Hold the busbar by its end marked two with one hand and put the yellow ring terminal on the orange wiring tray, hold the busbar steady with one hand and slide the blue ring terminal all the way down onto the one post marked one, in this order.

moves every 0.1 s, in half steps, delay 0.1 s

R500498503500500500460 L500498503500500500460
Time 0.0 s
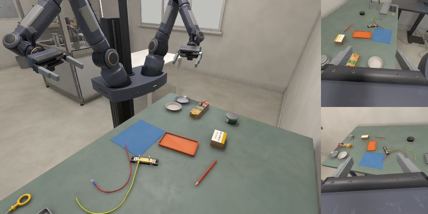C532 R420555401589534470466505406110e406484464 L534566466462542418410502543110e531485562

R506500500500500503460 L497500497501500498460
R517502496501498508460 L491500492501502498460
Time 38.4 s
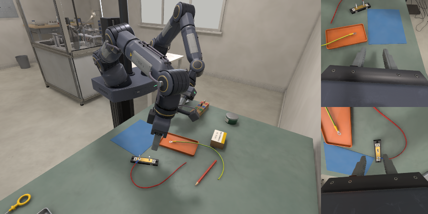C532 R497600358480598504484500401042e464525418 L515603413449567447428500569042e532509499

R499486504
hold
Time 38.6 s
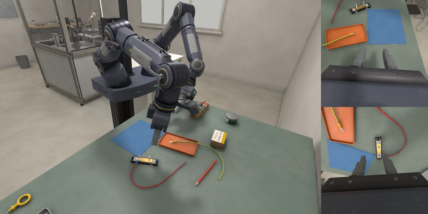C532 R497597359480598504484501401042e464524419 L515603412449567447428500569042e532509499

R499498504
hold
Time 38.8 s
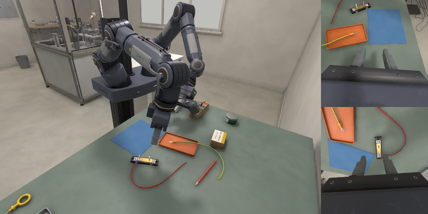C532 R497597358480598504484501401042e464524419 L515603412449567447428500569042e532509499

hold
hold
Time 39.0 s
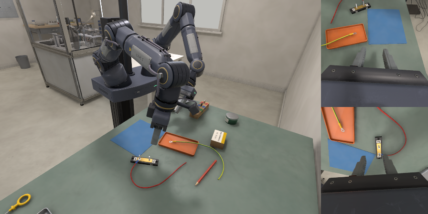C532 R497597359480598504484501401042e464524419 L515603412449567447428500569042e532509499

hold
hold
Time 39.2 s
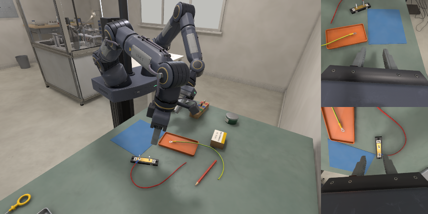C532 R497597359480598504484501401042e464524419 L515603412449567447428500569042e532509499

hold
hold
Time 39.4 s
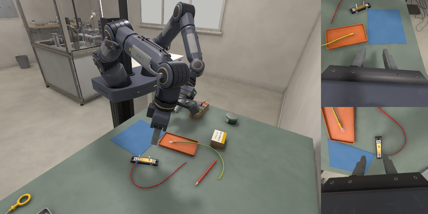C532 R497597359480598504484501401042e464524419 L515603412449567447428500569042e532509499

done
